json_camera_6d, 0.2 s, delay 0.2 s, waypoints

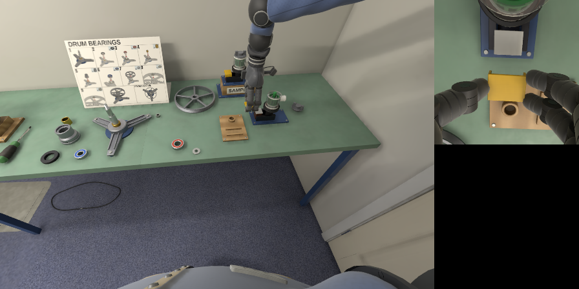R 141 -181 810, -1 64 77, 9 77 -64, 40, tips 0 -31 176, 15 31 178, -15 31 178. Base. Camera 605, 0 -64 -77
{"arm": {"position": [0.141, -0.181, 0.810], "rotation": [0.996, -0.063, 0.060, 0.087, 0.767, -0.636], "gripper": 0.040, "thumb": [0.000, -0.031, 0.176], "index": [0.015, 0.031, 0.178], "middle": [-0.015, 0.031, 0.178]}, "base": [0.000, 0.000, 0.000]}

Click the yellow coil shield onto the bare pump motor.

{"arm": {"position": [0.176, -0.179, 0.818], "rotation": [0.999, -0.034, 0.028, 0.044, 0.768, -0.638], "gripper": 0.025, "thumb": [0.000, -0.018, 0.172], "index": [0.015, 0.021, 0.175], "middle": [-0.015, 0.020, 0.175]}, "base": [0.000, 0.000, 0.000]}
